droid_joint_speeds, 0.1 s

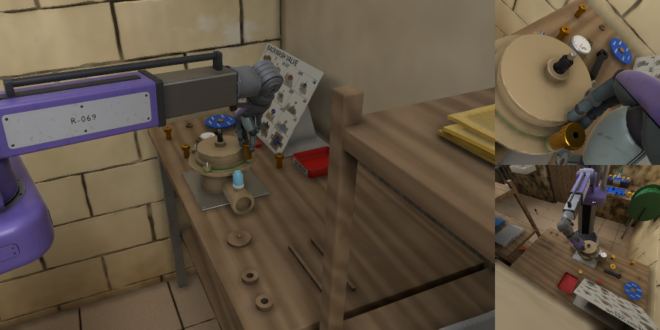R joints 1 86 157 31 -82 -86, 689 86 146, 0 -10 -100, 15 98 -10, 33, tips 15 24 122, 23 72 123, 6 72 123, -8 31 78, -18 32 70. Torso joints 702. Base. Camera 89 -831 694, 48 73 -49, 83 -56 -4

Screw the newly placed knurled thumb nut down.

[-0.13, 0.02, 0.179, -0.30, -1.05, -1.71, 0.65, 0.000, 0.000, 0.000, 0.000, 0.000, 0.000, 0.000, 0.000, 0.000, 0.000, 0.000, 0.000, 0.000, 0.000, 0.000, 0.000, 0.000, 0.000, 0.00]
